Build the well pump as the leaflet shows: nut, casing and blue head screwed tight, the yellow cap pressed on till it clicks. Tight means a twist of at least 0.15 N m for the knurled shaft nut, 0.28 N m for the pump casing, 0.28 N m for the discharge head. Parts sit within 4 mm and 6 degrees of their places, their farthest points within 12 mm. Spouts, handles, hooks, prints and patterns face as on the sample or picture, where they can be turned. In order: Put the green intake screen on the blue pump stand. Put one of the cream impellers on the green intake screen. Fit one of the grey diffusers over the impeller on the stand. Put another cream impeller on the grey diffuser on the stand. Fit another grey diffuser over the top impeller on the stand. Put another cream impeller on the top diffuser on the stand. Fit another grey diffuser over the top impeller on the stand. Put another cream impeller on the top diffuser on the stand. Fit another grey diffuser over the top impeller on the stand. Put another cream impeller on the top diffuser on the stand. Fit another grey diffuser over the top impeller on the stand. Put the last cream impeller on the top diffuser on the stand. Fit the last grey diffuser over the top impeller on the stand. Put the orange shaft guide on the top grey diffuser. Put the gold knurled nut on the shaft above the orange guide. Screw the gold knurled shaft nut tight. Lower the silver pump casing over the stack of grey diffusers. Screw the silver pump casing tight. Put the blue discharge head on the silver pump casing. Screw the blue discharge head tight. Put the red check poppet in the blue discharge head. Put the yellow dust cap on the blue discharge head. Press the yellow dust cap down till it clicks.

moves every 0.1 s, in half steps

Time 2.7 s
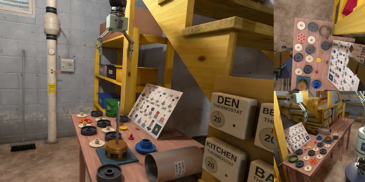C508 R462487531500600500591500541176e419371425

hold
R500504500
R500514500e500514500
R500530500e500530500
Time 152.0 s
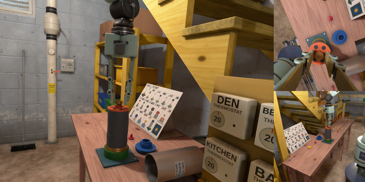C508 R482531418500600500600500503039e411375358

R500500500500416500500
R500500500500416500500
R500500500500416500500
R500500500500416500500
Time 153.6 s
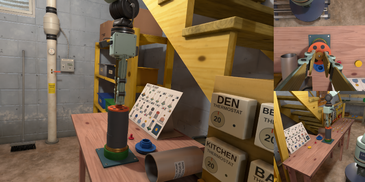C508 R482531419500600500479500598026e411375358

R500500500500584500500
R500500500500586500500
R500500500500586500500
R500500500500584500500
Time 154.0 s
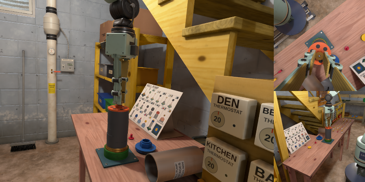C508 R482531418500600500540500592025e411375358

R500500500500584500500
R500500500500584500500
R500500500500584500500
R501500502500584500500
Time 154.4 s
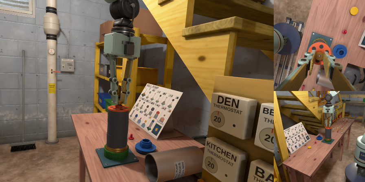C508 R482531418500600500585500552025e411375358

R501500502500584500500
R501500502500584500500
R501500502500584500500
R501500502500584500500
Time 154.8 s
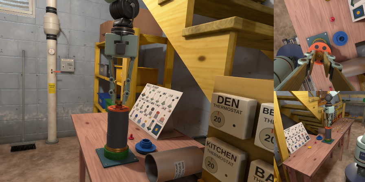C508 R482531418500600500600500493025e411375358

R501500502500584500500
R501500502500584500500
R501500502500584500500
R503500501500584500500
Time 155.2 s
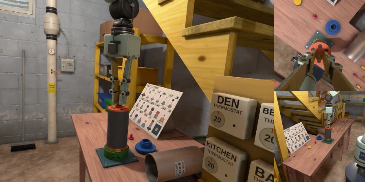C508 R482532418500600500577500437025e411375358

R503500501500584500500
R503500501500584500500
R503500501500584500500
R503500501500584500500
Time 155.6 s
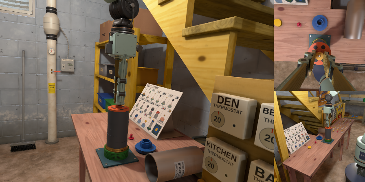C508 R482532418500600500527500404025e411375358

R503500501500584500500
R503500501500584500500
R503500501500584500500
R503500501500584500500
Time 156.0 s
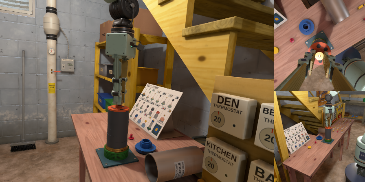C508 R482532419500600500466500406025e411375358

R503500501500584500500
R502500499500584500500
R502500499500584500500
R502500499500584500500
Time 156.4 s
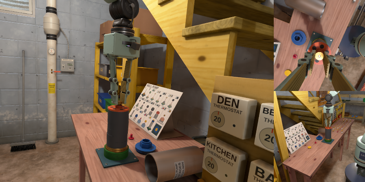C508 R482532419500600500418500443025e411375358

R502500499500586500500
R502500499500584500500
R502500499500584500500
R502500499500584500500
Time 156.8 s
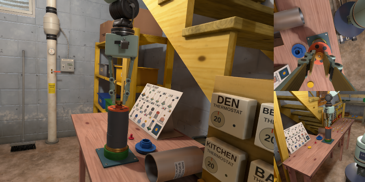C508 R482532419500600500400500501025e411375358

R502500499500584500500
R502500499500584500500
R502500499500582500500
R502500499500556500500
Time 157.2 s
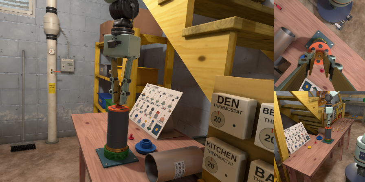C508 R482532419500600500418500557025e411375358

R502500499500524500500
hold
hold
R500500500500486500513
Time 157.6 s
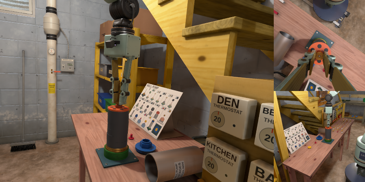C508 R482532419500600500421500561025e411375358

R500500500500472500500
R502500499500448500500
R502500499500428500500
R500500500500416500500
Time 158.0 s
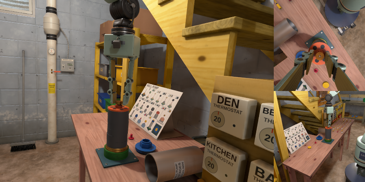C508 R482532418500600500403500523039e411375358

R498500501500416500500
R500500500500416500500
R500500500500416500500
R500500500500416500500
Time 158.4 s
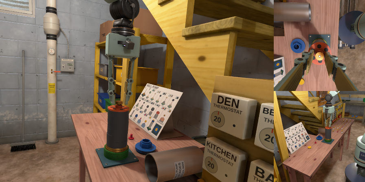C508 R482532419500600500407500462039e411375358

R500500500500416500500
R500500500500416500500
R500500500500416500500
R500500500500416500500
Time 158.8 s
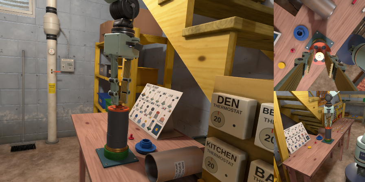C508 R482532419500600500446500416039e411375358

R500500500500416500500
R500500500500416500500
R500500500500416500500
R500500500500416500500
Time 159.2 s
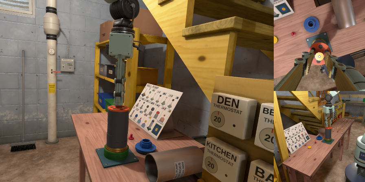C508 R482532419500600500505500400039e411375358

R500500500500416500500
R500500500500416500500
R500500500500416500500
R500500500500416500500
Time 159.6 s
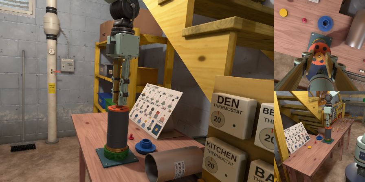C508 R482532419500600500562500421039e411375358

R500500500500416500500
R500500500500416500500
R500500500500416500500
R500500500500416500500
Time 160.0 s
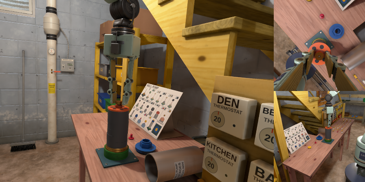C508 R482532419500600500596500472039e411375358

R500500500500416500500
R500500500500416500500
R500500500500416500500
R500500500500416500500
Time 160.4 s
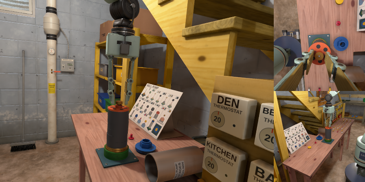C508 R482532419500600500595500533039e411375358

R500500500500416500500
R500500500500416500500
R500500500500416500500
R500500500500416500500
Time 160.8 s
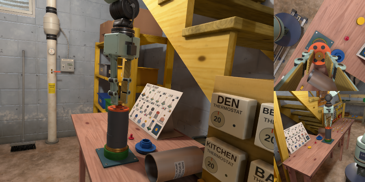C508 R482532419500600500558500581039e411375358

R500500500500416500500
R500500500500416500500
R500500500500416500500
R500500500500416500500
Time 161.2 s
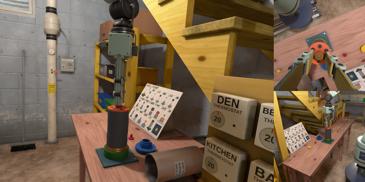C508 R482532419500600500500500600039e411375358

R500500500500416500478
R500500500500430500500
R500500500501452502500
R500500500501496502500
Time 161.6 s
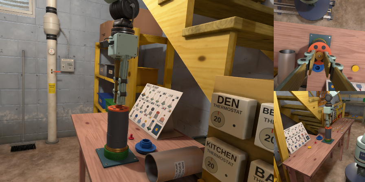C508 R482532419500600500458500591027e411375358

R500500500500546500500
R500500500499576498500
R500500500500584500500
R500500500500586500500
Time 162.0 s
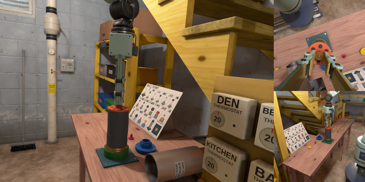C508 R482532418500600500510500599026e411375358

R500500500500584500500
R500500500500584500500
R500500500500584500500
R500500500500584500500
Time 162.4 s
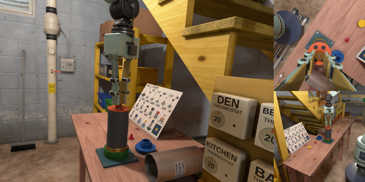C508 R482532418500600500566500575026e411375358

R500500500500584500500
R501500502500584500500
R501500502500584500500
R501500502500584500500
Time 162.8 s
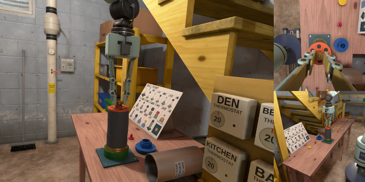C508 R482532418500600500597500524026e411375358

R501500502500584500500
R501500502500584500500
R501500502500584500500
R501500502500584500500
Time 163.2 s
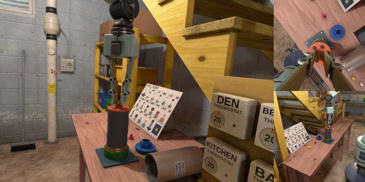C508 R482532418500600500593500463025e411375358

R501500502500584500500
R503500501500584500500
R503500501500584500500
R503500501500584500500
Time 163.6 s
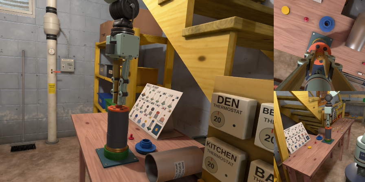C508 R482532418500600500554500416025e411375358

R503500501500584500500
R503500501500584500500
R503500501500584500500
R503500501500584500500
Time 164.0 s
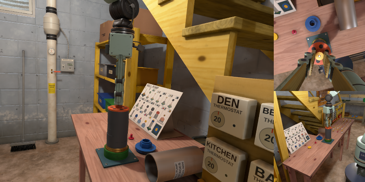C508 R482532418500600500496500400025e411375358

R503500501500584500500
R503500501500584500500
R503500501500584500500
R503500501500584500500
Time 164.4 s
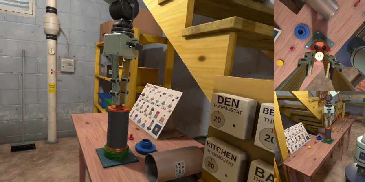C508 R482532419500600500439500421025e411375358

R502500499500584500500
R502500499500584500500
R502500499500584500500
R502500499500584500500
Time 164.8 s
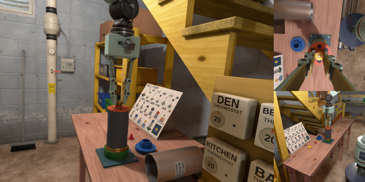C508 R482532419500600500404500471025e411375358

R502500499500584500500
R502500499500584500500
R502500499500584500500
R502500499500584500500
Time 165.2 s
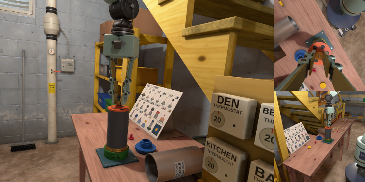C508 R482532419500600500405500532025e411375358

R502500499500582500500
R502500499500556500500
R502500499500524500500
hold
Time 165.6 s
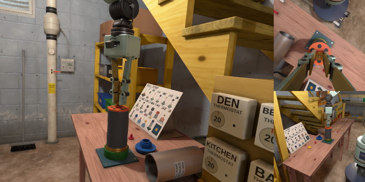C508 R482532419500600500421500561025e411375358

hold
R500500500500486500513
R500500500500472500500
R502500499500448500500
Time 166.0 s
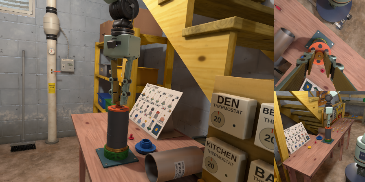C508 R482532419500600500414500550037e411375358

R502500499500428500500
R500500500500416500500
R498500501500414500500
R500500500500416500500
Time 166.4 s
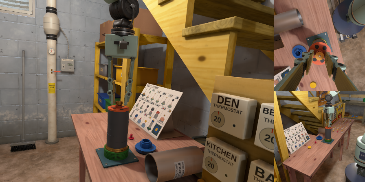C508 R482532419500600500400500492039e411375358

R500500500500416500500
R500500500500416500500
R500500500500416500500
R500500500500416500500
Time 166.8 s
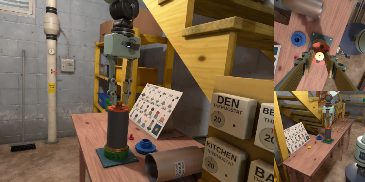C508 R482532419500600500423500436039e411375358

R500500500500416500500
R500500500500416500500
R500500500499416498500
R500500500499416498500
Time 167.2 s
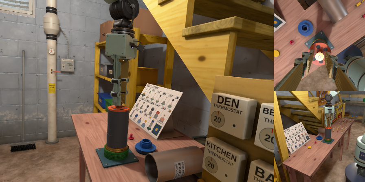C508 R482532419500600500474500403039e411375358

R500500500500416500500
R500500500500416500500
R500500500500416500500
R500500500500416500500
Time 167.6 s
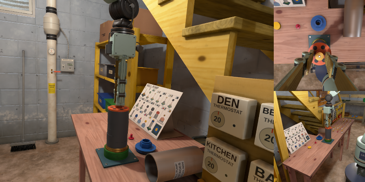C508 R482532419500600500535500406039e411375358

R502500499500416500500
R500500500500420500478
R500500500500440500500
R500500500500472500500
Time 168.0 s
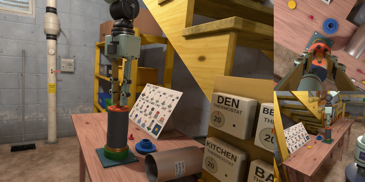C508 R482532419500600500576500435036e411375358

R499500498500522500500
R500500500500562500500
R500500500498582501500
R500500500498586501500
